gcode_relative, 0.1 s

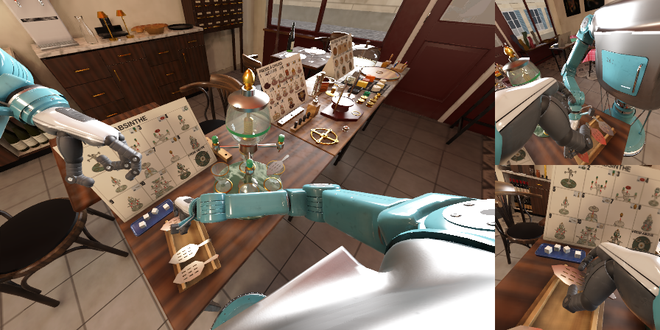R 457 69 35, -5 50 -87, 100 8 -1, 21, tips 17 21 107, 17 71 108, 6 44 67. L 420 106 327, -46 13 -88, 26 97 1, 34, tips 15 -13 111, 16 -81 111, 6 -43 74. Base. Camera 149 -35 573, 60 -30 -74, -45 -89 0

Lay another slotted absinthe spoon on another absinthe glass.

T1 G91 G1 X-16.0 Y-13.1 Z9.2 A0.5 B0.9 C2.2 S18.6
T1 M100 (middle) 0.0 0.0 1.1
